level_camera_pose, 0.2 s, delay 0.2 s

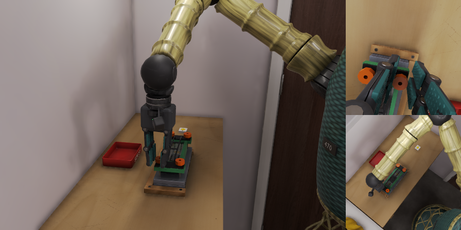R -37 380 725, -2 100 0, -97 -2 24, 25. Camera 1364, 0 34 94, 100 -1 0
R491595431498600500403498524025

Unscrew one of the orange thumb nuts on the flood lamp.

R493595431499600499403499475040
